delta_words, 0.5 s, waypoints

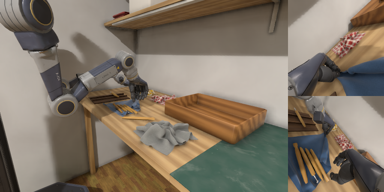R -40 233 795, 0 100 0, 49 0 87, 30, tips 15 25 125, 21 69 126, 4 69 126, -13 70 122, -27 72 109. L -46 287 1035, 26 96 10, -89 27 -36, 0, tips 14 -41 125, 21 -52 126, 6 -48 126, -13 -47 122, -28 -49 109. Base. Camera 1070, 0 27 96, 100 -1 0

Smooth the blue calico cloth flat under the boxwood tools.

R left 5 down 2 away 16 tipaway 3 cw 2 tipright 2 open 10t500493500i500507500m500507500r500507500l500507500 L right 0t505470486i498518492m499510495r500499500l500500500 B500500500
